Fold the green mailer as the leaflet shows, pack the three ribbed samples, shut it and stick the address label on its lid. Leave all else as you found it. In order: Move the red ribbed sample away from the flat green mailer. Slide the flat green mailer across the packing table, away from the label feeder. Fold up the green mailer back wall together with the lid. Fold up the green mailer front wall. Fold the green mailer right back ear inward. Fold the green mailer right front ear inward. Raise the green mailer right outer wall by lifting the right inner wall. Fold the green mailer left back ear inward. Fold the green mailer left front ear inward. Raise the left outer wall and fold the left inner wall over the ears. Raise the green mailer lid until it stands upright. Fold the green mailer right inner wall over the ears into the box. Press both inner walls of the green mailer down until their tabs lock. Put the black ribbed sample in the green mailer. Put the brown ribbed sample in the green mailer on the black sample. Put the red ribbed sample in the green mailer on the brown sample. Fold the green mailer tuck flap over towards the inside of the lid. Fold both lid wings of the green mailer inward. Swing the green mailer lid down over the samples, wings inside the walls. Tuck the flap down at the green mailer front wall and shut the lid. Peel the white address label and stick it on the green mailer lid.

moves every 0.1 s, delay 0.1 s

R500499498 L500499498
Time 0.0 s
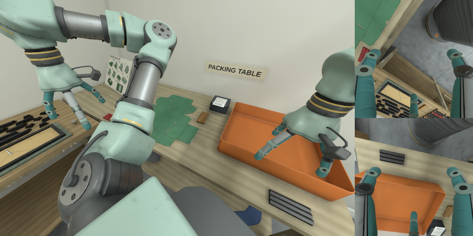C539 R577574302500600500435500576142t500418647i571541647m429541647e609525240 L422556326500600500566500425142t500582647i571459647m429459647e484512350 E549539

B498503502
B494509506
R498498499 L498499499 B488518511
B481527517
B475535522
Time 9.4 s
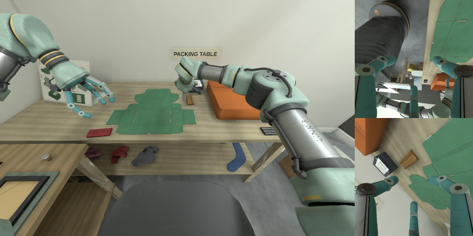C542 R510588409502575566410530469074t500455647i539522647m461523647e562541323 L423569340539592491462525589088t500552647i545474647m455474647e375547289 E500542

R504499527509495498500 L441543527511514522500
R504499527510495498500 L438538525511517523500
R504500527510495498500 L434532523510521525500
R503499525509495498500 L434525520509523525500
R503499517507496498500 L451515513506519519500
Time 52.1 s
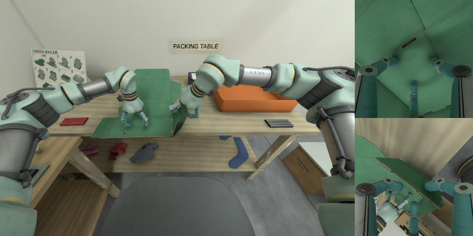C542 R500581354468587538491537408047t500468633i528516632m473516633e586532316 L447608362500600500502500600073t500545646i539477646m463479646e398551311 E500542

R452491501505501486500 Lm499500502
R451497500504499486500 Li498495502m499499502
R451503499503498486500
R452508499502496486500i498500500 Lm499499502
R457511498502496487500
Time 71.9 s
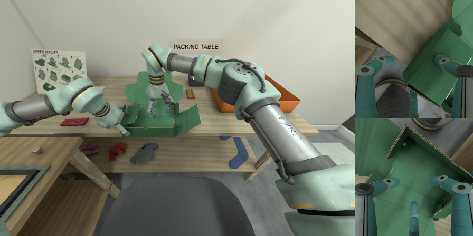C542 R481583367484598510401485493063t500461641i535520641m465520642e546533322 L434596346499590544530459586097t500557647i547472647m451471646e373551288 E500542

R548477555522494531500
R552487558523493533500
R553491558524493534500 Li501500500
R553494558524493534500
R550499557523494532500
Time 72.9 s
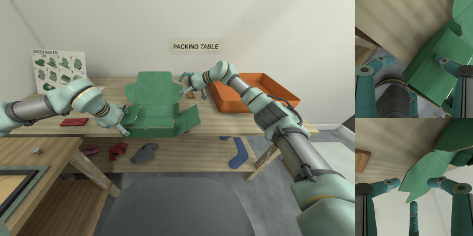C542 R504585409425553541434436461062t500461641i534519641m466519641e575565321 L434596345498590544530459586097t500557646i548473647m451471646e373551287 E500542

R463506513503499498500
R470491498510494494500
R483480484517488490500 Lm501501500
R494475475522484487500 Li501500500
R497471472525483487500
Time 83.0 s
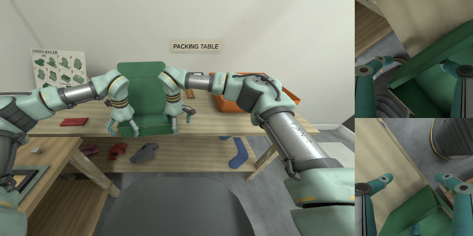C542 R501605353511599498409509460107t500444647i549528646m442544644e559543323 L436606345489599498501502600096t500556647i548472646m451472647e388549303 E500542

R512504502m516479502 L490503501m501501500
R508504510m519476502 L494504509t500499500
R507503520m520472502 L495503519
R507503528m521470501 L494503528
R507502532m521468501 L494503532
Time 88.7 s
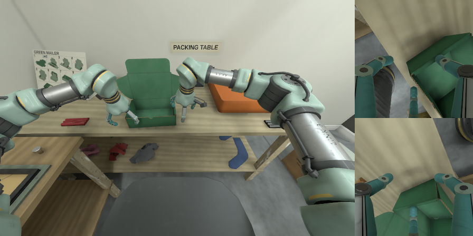C542 R506595370494596528411508455099t500444647i549528646m448529646e572543323 L437596357498595531491469595097t500558646i548472646m452472647e382551299 E500542

R502520500m518495501 L500522500
Lt500491501
R503519500m519495501
Rm520495502
Rm521496502 Lt500490502
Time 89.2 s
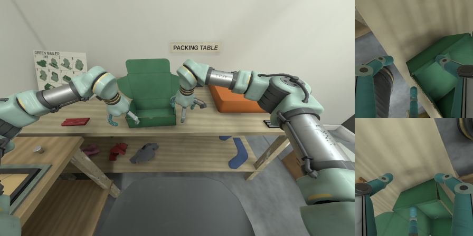C542 R506596371493595529411507455099t500444647i549528646m447528645e573544324 L437597358498594533491467594097t500558646i548472646m452472647e381552300 E500542

Rm522496502 Lt500489502
R503520500m523495502 L500522500
R503524500 L500526501
R503526500m524495502 L500529500t500488501
R503526501m525495502
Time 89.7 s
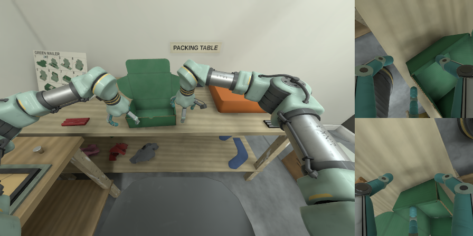C541 R506596371492595530411507455099t500444647i549528646m447528645e574545325 L437597358498594534491466593097t500559646i548472646m452472647e381552300 E500542

Rm527495502 Lt500487502
Rm528496502 Lt500485502
Rm529496502 Lt500484502
Lt500483502
Rm530495501 Lt500482502
Rm531495501 L498526502
L497526501t500481501
Rm532495501 L495525501
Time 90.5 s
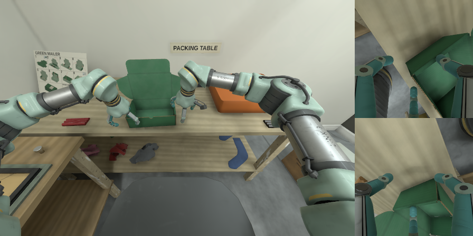C541 R506596372491595531411506455099t500444647i549528646m448529646e574545325 L437597358498593536491464593097t500559647i548472646m452472647e381553300 E500542

Rm532495501 L495525501t500481501
Rm533494500 L495525500t500481501
Rm533494500 Lt500481501
Rm534493500 Lt500481501
Lt500480501
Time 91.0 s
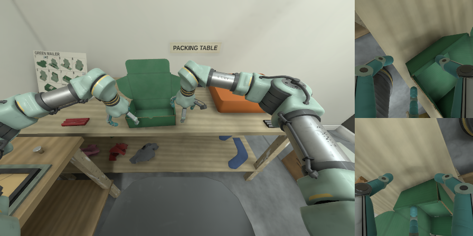C542 R506596372491594531411506455099t500444647i549528646m448530646e574545324 L436597358498594535493465593097t500558646i548472646m452472647e380553299 E500542

Rm535493500
Rm535492499
Rm536492499 L497519499488499500500t500480501
L498504498492499500500
L499489499495500501500t500479500
R503526498m536492498 L500474501497502502500
Rm534492499 L500464508497507506500
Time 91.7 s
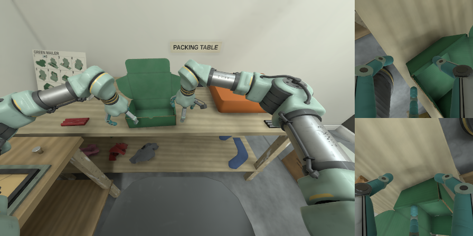C542 R506596371490594532411506455096t500444647i549528646m452528646e575545323 L437594356498594534494466594086t500542647i548472646m452472647e381550298 E500542

L499459522494514512500t500503500
L496468533494518516500t500515500
L494485540500518516500t500516500
Rm532493499 L492503538508516513500t500511499
L492517531514512509500
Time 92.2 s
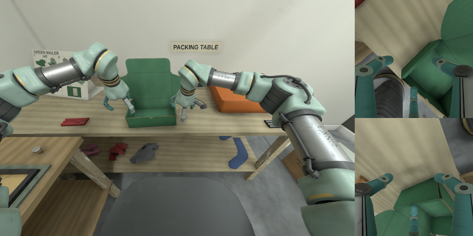C542 R506596371490594532411506455096t500443647i549528646m452528646e575545323 L434584370487592536522467592095t500555647i548472646m452472647e388539303 E500542

Rm532493500 L493526522517509506500
L495531514517506505500t500501500
Rm532493500 L497528508515505504500
L496519504510504503500
L495511502505504503500
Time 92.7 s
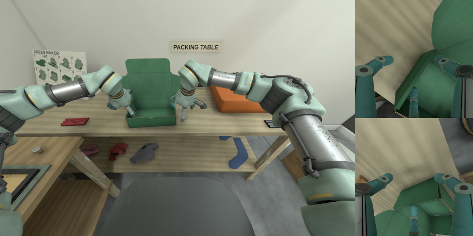C542 R506596371490594532411506455096t500443647i549528646m452528646e575545323 L432594375486583554531452582095t500556647i548472646m452472647e384548301 E500542

Rm531493499 L494505502501504503500
L495505501499504503500
L497508501
L498511501498502501500
L499513502498501501500
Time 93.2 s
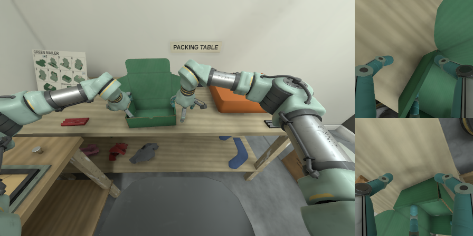C542 R506596371490594532411506455096t500443647i549528646m452528646e575545323 L430597375486582555537453580097t500556647i548472646m449474646e383550300 E500542

L499513502498500501500m503497500
L499513502498500501500m504497500
L499512501497500500500
Rm531493499 L499512501m505496501
Rm531493499 Lm506496501
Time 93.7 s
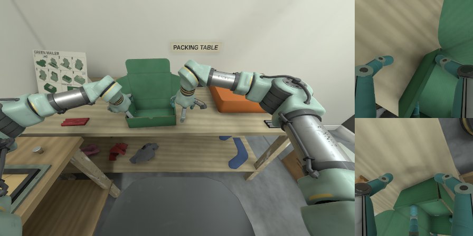C542 R506596371491594532411506455096t500443647i549528646m451528647e574545323 L430599376487583555536453580098t500559646i548472646m449474646e383552301 E500542

R505527497491501492500 Lt500497501
Lt500496501m506496500
Rm531494499 Lt500495501
L497508501t500493501m506496500
Rm531493499 L495506500497500503500t500491501
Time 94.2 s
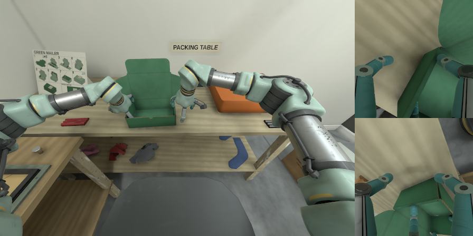C542 R506596371490594531411505455097t500443647i549528646m451529646e575545323 L430600376487583555537453580099t500561646i548472646m452472647e383552301 E500542

L493505501497502503500t500490501
L491505501497503504500
L490505501497503504500t500489501
L490507500497502504500t500489501
Rm532492499 L491510500497501503500t500488500
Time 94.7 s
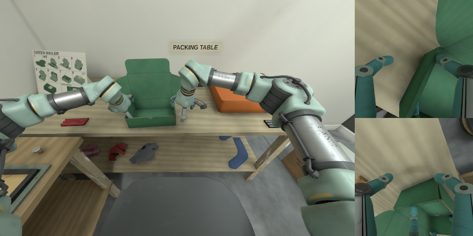C542 R505596371490594531411505455097t500443647i549528646m450529646e574545323 L429599376487582555543455578100t500559647i548472646m447473646e382551300 E500542

L491512500496500502500m511495500
Rm532491499 L492514500496500502500t500487500
Lm513495500
L491513500t500486500
Rm533490498 Lm513493501
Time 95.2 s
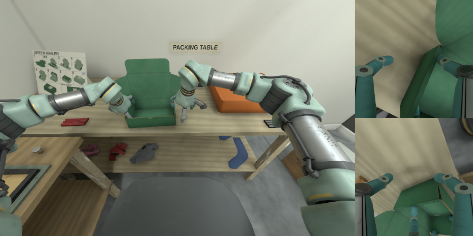C542 R505596371490594531411505455098t500444647i549528646m450530646e574545323 L430601376488583554545456578097t500557647i548472646m449475646e382552300 E500542

R503526497 Lt500487500
Lm513492501
Rm534489498 Lm513491501
L491506500m514491500
L496503500499496500500m514490500
Rm534489498 L499498499500495500500
Rm534489498 L500491499502494499500t500488499m514490499
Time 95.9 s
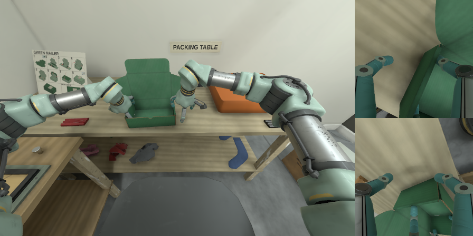C542 R505596371490594531411505455097t500444647i549528646m451529646e574545323 L431601376487584553543456579095t500554647i548472646m451472647e383552301 E500542

L499486498503495499500
Rm533489499 L496482498503495499500t500493499
L492485498503495499500t500495499m511496499
L489492498502495498500t500497499m509500500
L487498500t500498500m508502501
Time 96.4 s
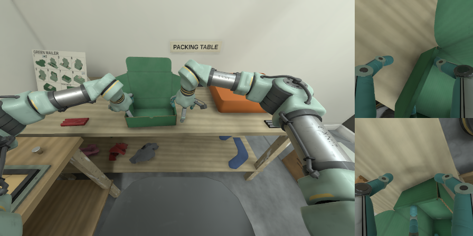C542 R505596370490594531411505455097t500444647i549528646m450528646e574545323 L431597375486583555538453580092t500550646i548472646m456464646e383550301 E500542

Rm534490499 L487500501t500499500m507503501
Lt500499500m506504500
Lt500499500
Lt500499500m505503500
L491497502t500499500m506501500
Lt500499500m505501500
